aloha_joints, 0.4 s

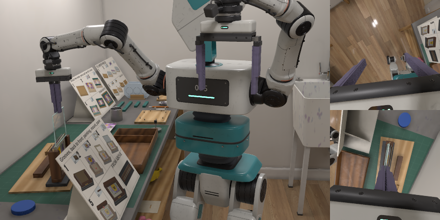R joints 134 2 96 96 48 82 60, 289 -562 291, 4 3 -100, 47 -88 -1, 2. L joints 150 17 -134 58 -34 108 -153, 466 204 479, 0 0 -100, 0 -100 0, 128. Torso joints 351. Base. Camera 1379 509 704, -85 -45 -28, -46 89 -4
[2.626, 0.302, -2.335, 1.013, -0.597, 1.884, -2.676, 1.00, 2.344, 0.037, 1.680, 1.679, 0.844, 1.426, 1.051, 0.02, 0.351, 0.000, 0.000, 0.000]

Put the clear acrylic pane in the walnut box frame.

[2.626, 0.302, -2.335, 1.013, -0.597, 1.884, -2.676, 1.00, 2.330, 0.046, 1.693, 1.703, 0.863, 1.395, 1.031, 0.00, 0.351, 0.000, 0.000, 0.000]
